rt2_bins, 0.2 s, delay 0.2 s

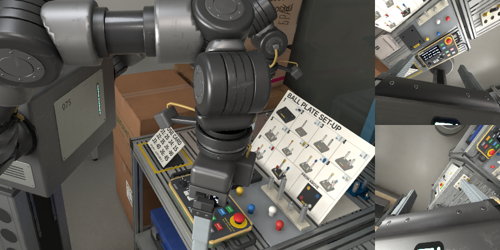R 549 -315 481, 0 0 -100, 0 100 0, 110. L 551 189 377, 0 0 -100, 0 -100 0, 110. Base. Camera 607 -685 862, -23 82 -53, 95 31 6

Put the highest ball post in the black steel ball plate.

0 128 128 128 128 128 128 0 128 129 128 128 128 128 0 128 128 152
